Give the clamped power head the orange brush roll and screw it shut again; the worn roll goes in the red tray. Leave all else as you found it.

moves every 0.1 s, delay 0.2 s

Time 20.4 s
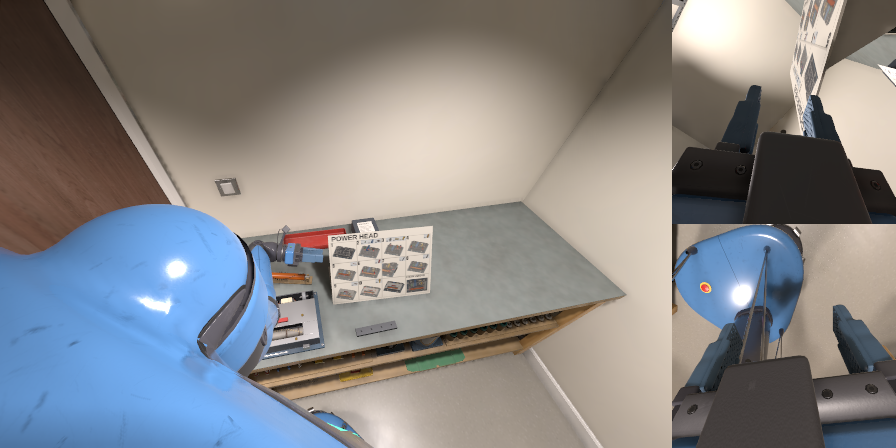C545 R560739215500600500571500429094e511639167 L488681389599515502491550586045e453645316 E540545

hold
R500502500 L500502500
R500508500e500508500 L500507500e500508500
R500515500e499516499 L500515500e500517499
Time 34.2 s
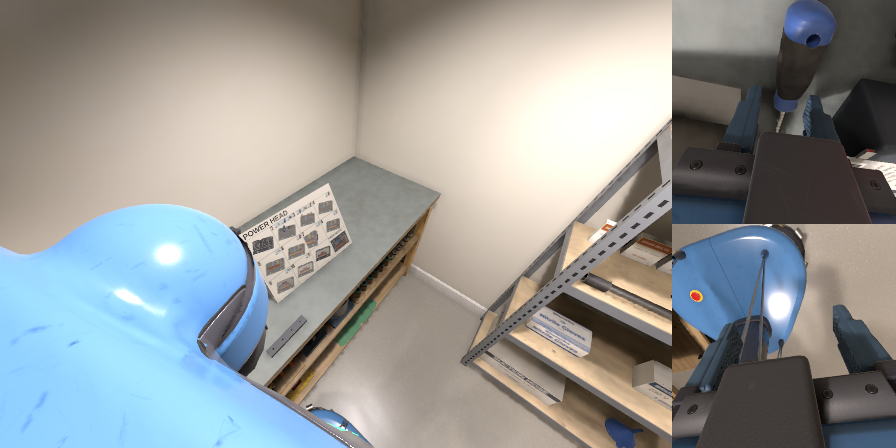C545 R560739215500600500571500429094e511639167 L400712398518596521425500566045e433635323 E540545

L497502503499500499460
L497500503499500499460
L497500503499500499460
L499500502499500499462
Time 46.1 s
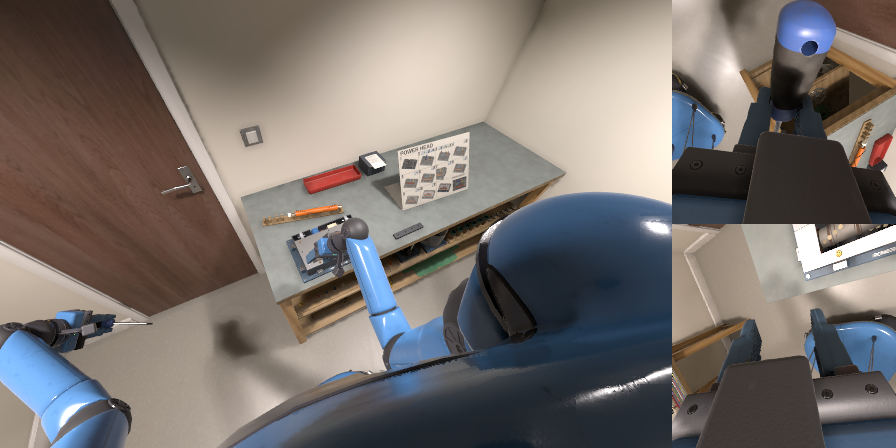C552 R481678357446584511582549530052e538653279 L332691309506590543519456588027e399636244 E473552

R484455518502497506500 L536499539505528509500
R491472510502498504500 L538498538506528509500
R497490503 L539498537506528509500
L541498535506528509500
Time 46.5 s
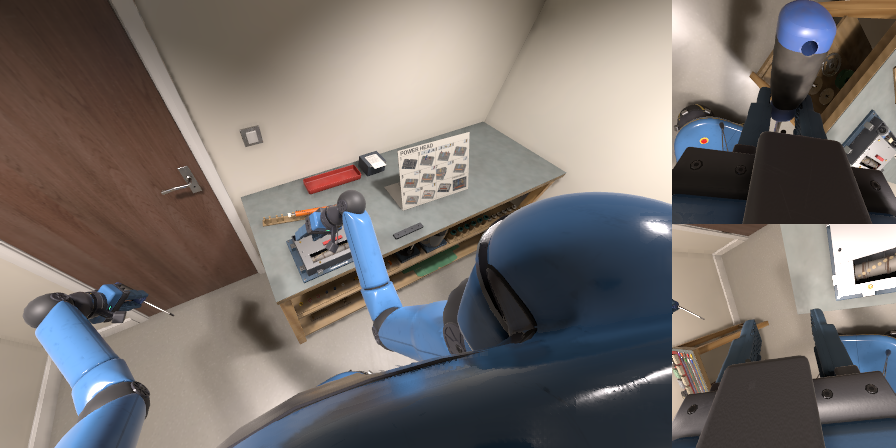C552 R474660364439579511577554534052e534651291 L348690326513588546560456567027e404637250 E473552

L543498534506528509500
L544498532507528509500
L545498530507528509500
L546498529507528509500
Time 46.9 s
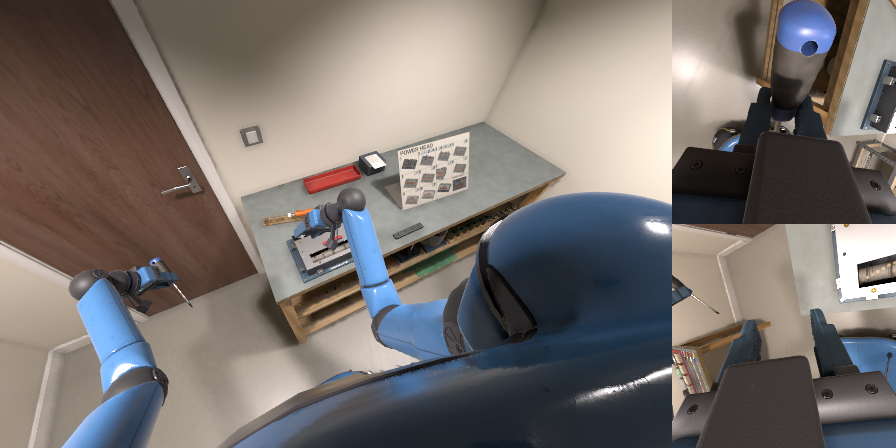C552 R474660364439578511576555535052e534651291 L367690342521586547588463530027e410637257 E473552

L547498527508528509500
L549498525509528509500
L551498522509528509500
L551497520509527508500
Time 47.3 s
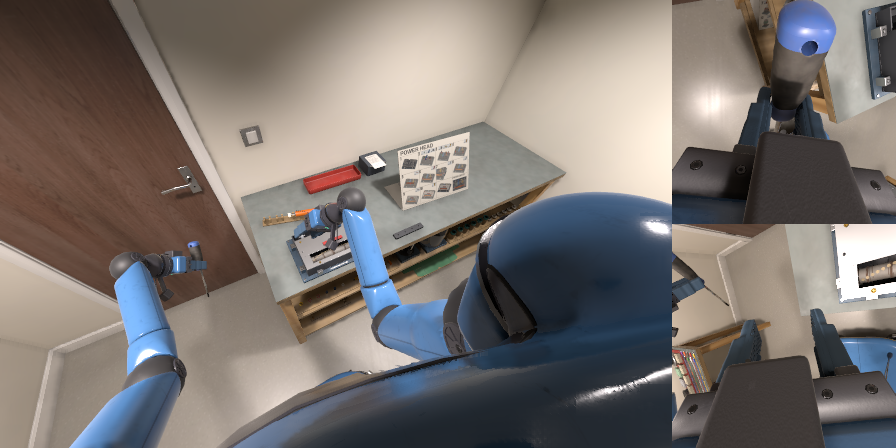C552 R474660364439578511576555534052e534651291 L388690354529584546596475486027e417637261 E473552

L552497519509527508500
L552497517510527508500
L553498514511527508500
L554498512511527507500
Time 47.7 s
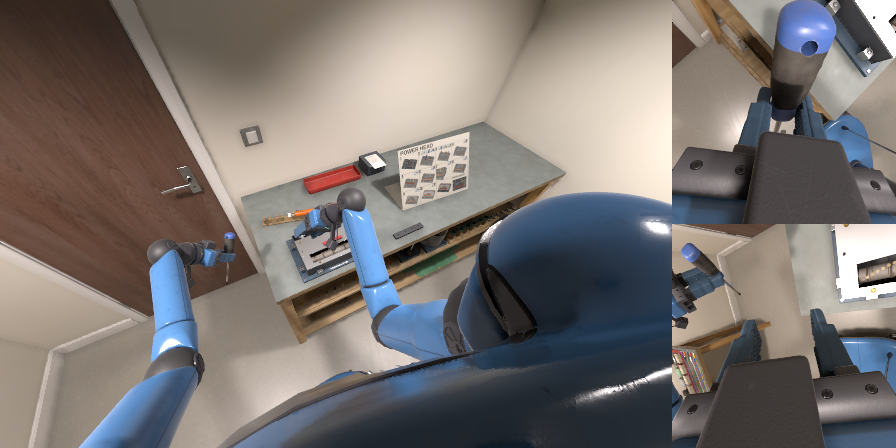C552 R474660364439578511576555535052e534651291 L411689363537582544583492445027e424638265 E473552

L554497510511527507500
L554497507511527507500
L555498505511527507500
L555498503512526506500
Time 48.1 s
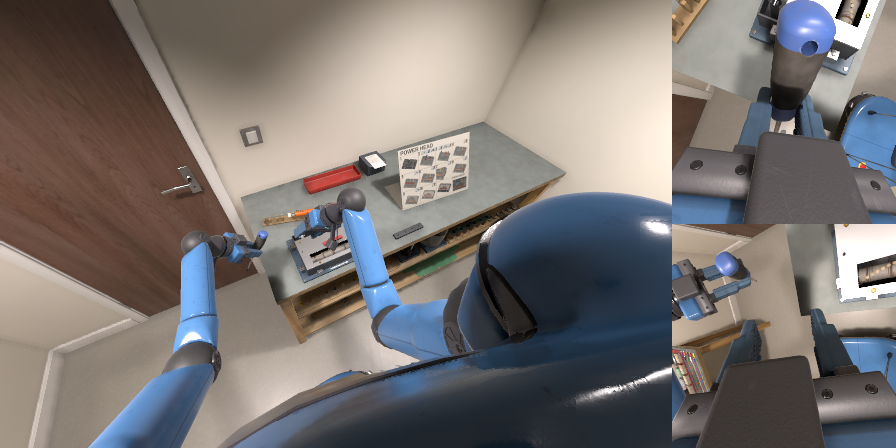C552 R474660364439578511576555534052e534651291 L435688367545580540553512416027e432638267 E473552

L552497501512524505500
L532498500507515503500
hold
hold
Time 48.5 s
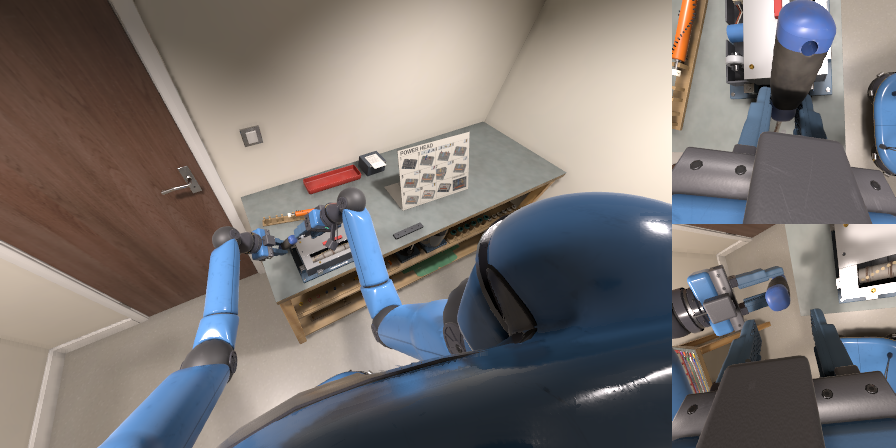C552 R474660364439578511576555534052e534651291 L455687368551578536522529407027e438638268 E473552

L498500499
hold
hold
hold
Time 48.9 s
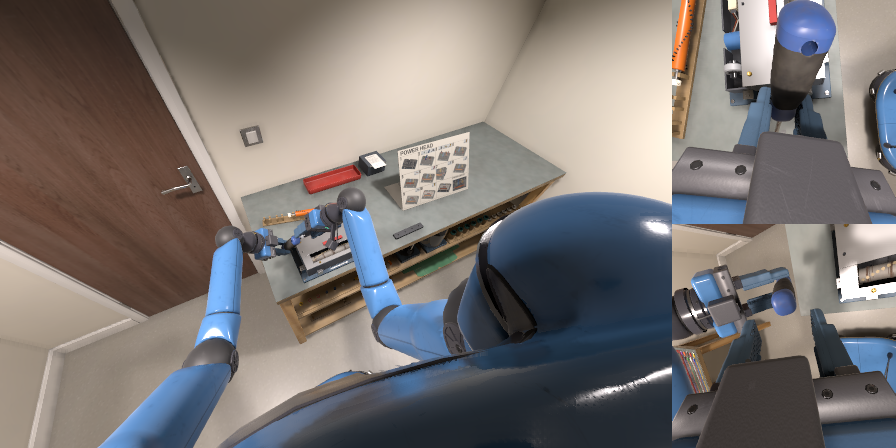C552 R474660364439578511576555535052e534651291 L455687368552578536522529407027e438638268 E473552

L501499499
L500499499
hold
hold
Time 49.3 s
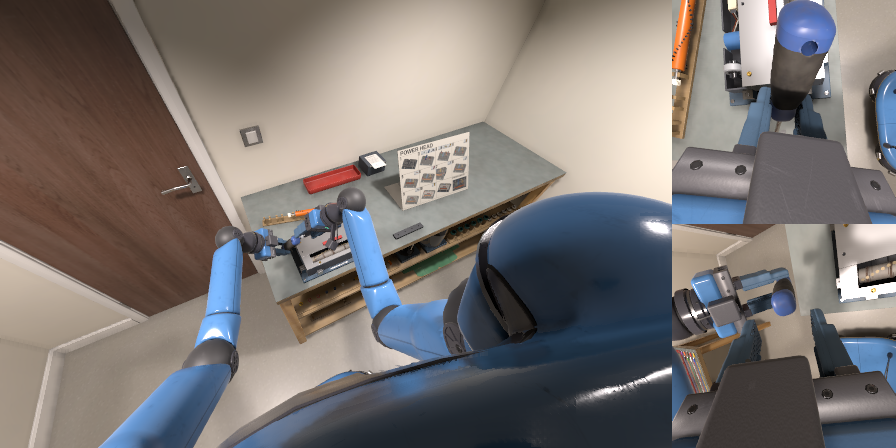C552 R474660364439578511576555534052e534651291 L455687368552578536522529407027e438638268 E473552

hold
R492510501
R485520502499499500500
R482523502
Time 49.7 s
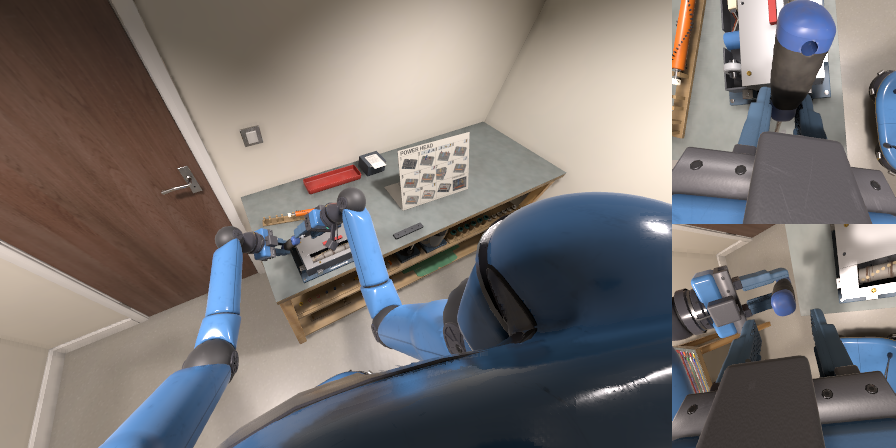C552 R473662365439578511576555535052e534651291 L455687368552578536522529407027e438638268 E473552

R482522503
R482523503
R483522502
R485519502
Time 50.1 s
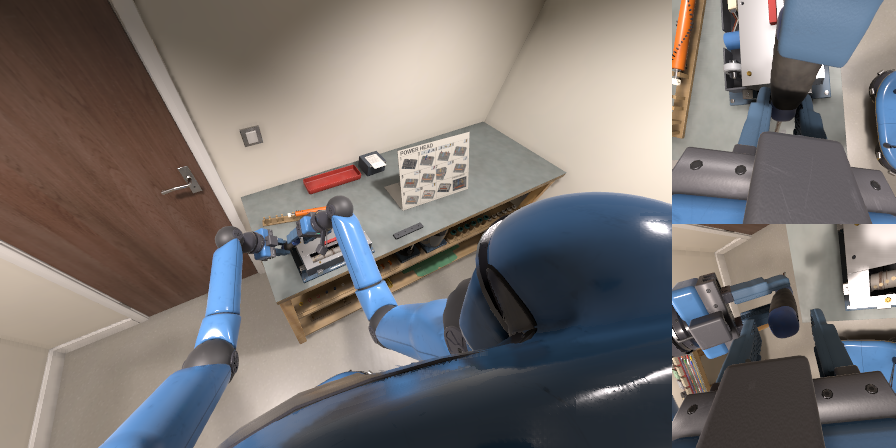C552 R465672366439578509576555535052e532651290 L455687368552578536522529407027e438638268 E473552

R487516501
R489514501
R491512501
R494506501500500499500
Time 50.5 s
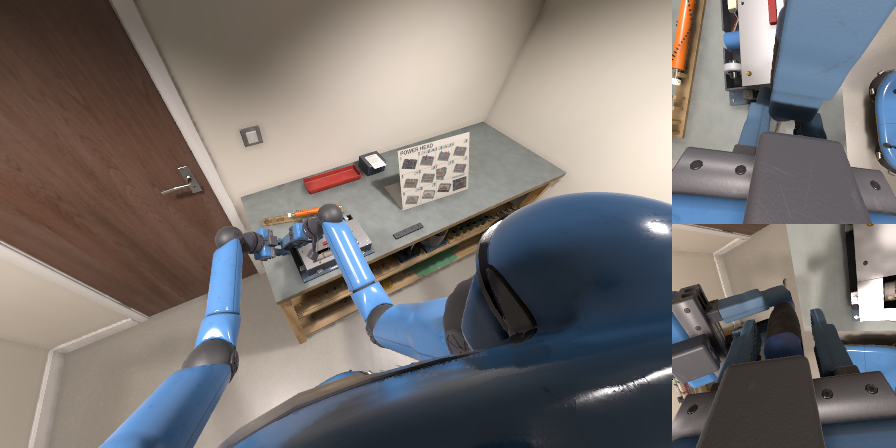C552 R458680367439578510576555535052e530650291 L455687368552578536522529407027e438638268 E473552

R497504501500500499460
R498503501500501499460
R498503500501501499460
R499503501501501499460
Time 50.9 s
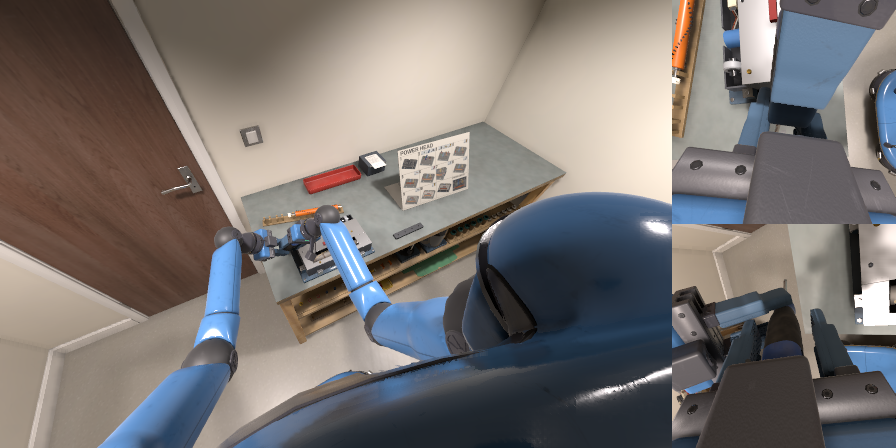C552 R457681367438578508575556535049e530650292 L454688368552578536522529407027e438638268 E473552

R499503500500501499465
R499502500
hold
hold
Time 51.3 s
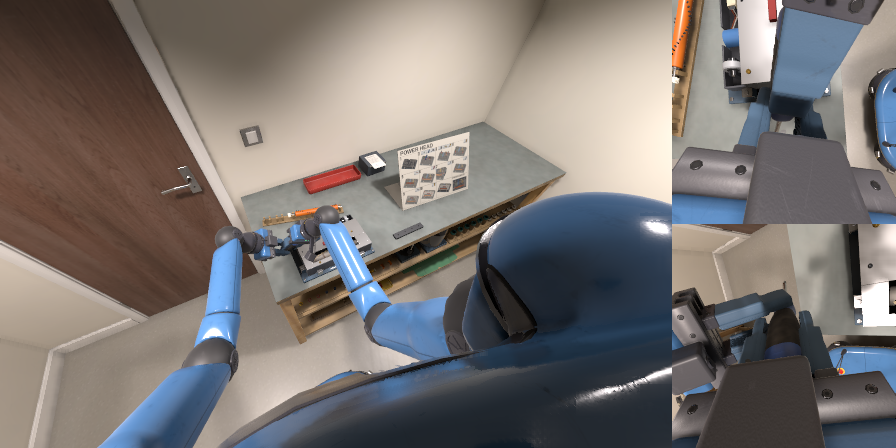C552 R457681367439579509576555535031e529650292 L455688368551578535522528407027e438638269 E473552

hold
hold
L503497499501501500523
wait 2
L502497500
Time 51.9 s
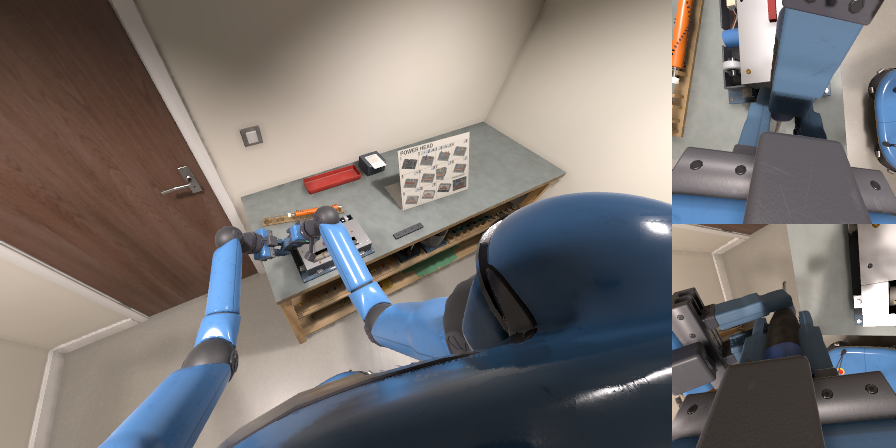C552 R457682367439579509576555535030e530650291 L455688368551578535521528406027e438638269 E473552

L501498500501500500500
hold
L496493496
L488481491
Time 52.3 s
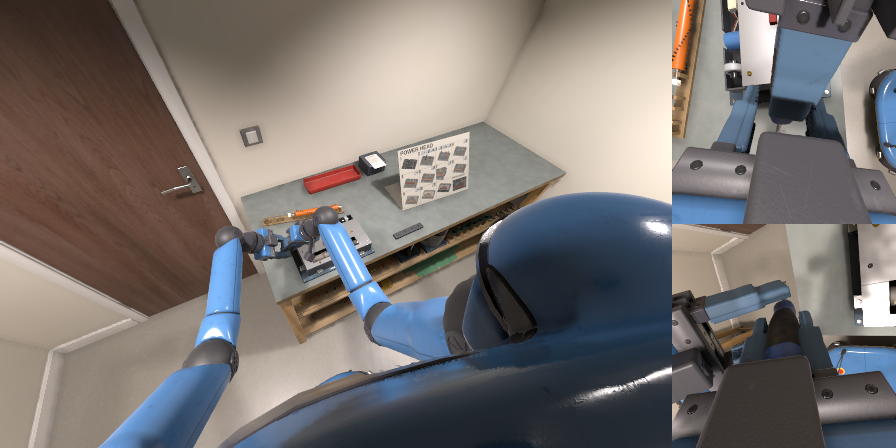C552 R457682367439579509576554535030e529650292 L455687368552578536521529407050e438638268 E473552

L481475486500499500500
L479476484498498500500
R500502505493510499500 L478485481495494500472
R501506517480527495500 L475497477491488500500
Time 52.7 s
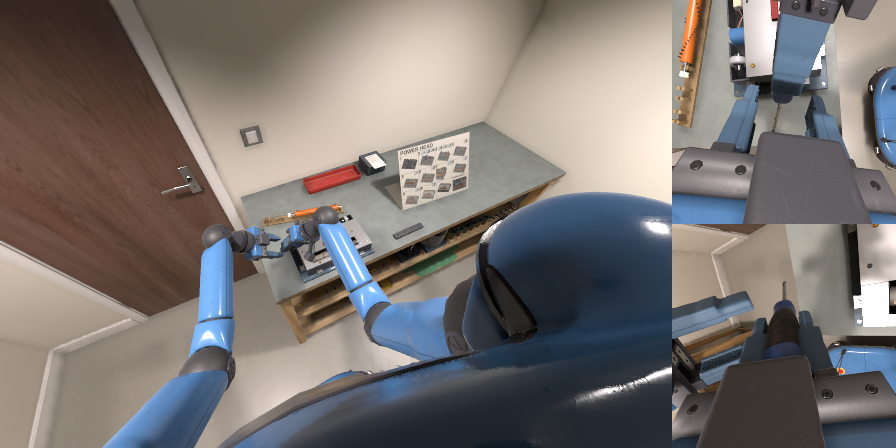C552 R457682367439579509576555535030e529650292 L448678363551578536523528407050e436641264 E473552

R501507524472539493500 L473509472487482500500
R502506525471545492500 L472515470484478500500
R503504524473546492500 L472517468484476501500
R504501523476547491500 L473517465484475501500
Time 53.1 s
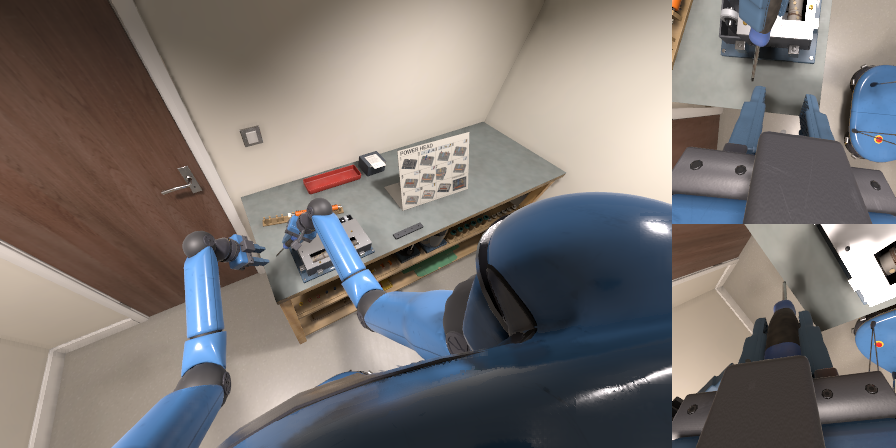C552 R458685376452587508583548471030e523645302 L436680351542585533546512412023e435645256 E473552

R505498521478548491500 L475515464485475501500
R506496520481550491500 L476513463486475501500
R507494519483551490500 L477512463486474502500
R506491518485551490500 L478511463487474502500
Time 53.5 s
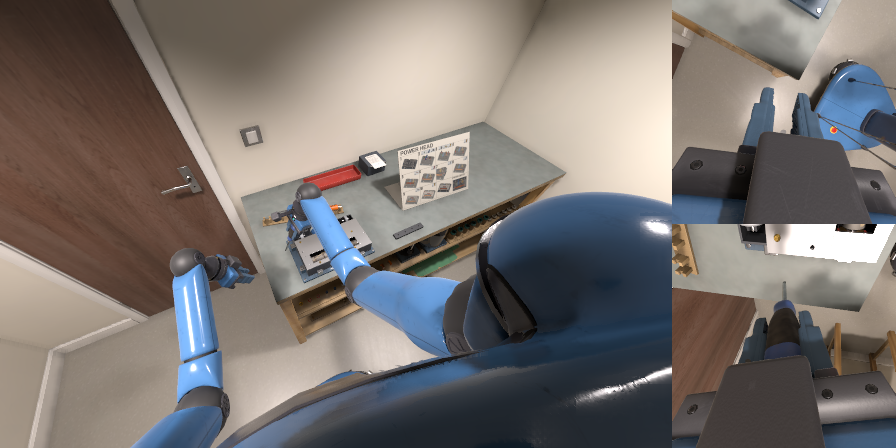C552 R460685386470595505541518411030e516637313 L425687336529592527576495435022e436649246 E473552

R507488518488551490500 L479509463488473502500
R508486517490552489500 L481507462488473502500
R508487514493549489500 L483506462489473503500
R508490511496542490500 L484504462490473503500
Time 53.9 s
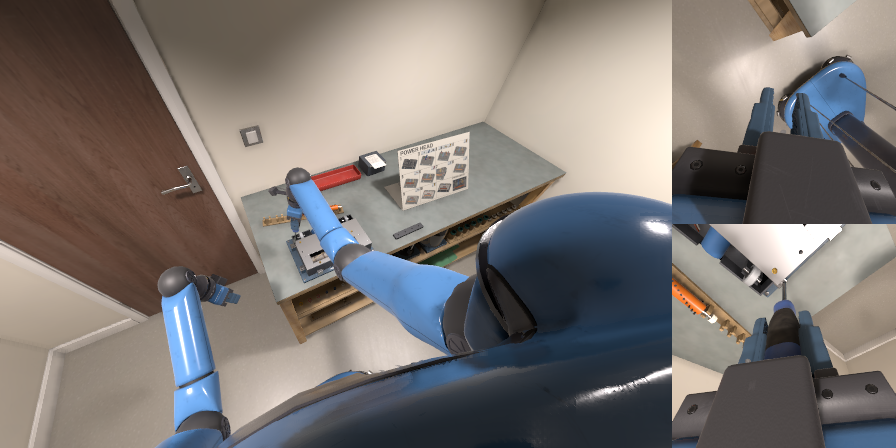C552 R463681394489599502466498406030e510626323 L416691319517597518596488473022e438652237 E473552

R505494507498530493500 L485503461490473503500
R502497503499514497500 L486502460490473504500
R501499500 L488501460491472504500
L490499461492472504500
